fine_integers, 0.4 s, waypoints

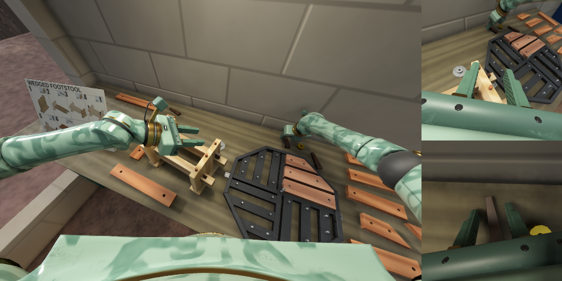R 606 -395 21, 41 -5 -91, -10 -99 1, 42. L 396 51 271, 34 -80 -49, -92 -39 -2, 40. Base. Camera 118 2 617, 61 2 -80, 3 -100 0
60581,-39549,2100,30420,-1570,6507,4244,39563,5076,27104,19296,-12978,11382,3997,0,0,0

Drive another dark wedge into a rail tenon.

60687,-39530,1460,30414,-1568,6537,4244,39550,5078,27109,19298,-12982,11385,3997,3,6,2
